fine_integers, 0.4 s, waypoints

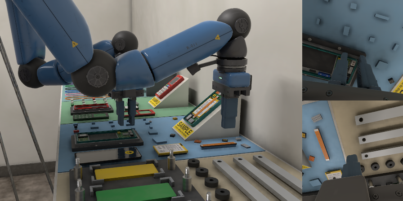R 569 -199 89, 0 0 -100, 0 -100 0, 0. L 364 49 39, -1 -1 -100, 99 15 -1, 23. Base. Camera 224 -891 314, 22 95 -22, 97 -23 0
56932,-19923,8937,31408,0,-22,0,36425,4904,3927,20451,23828,-174,2275,0,0,0

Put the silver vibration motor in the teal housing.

56942,-19939,8919,31407,1,-27,12,45808,17158,3320,17273,26193,30,2275,-9,11,2
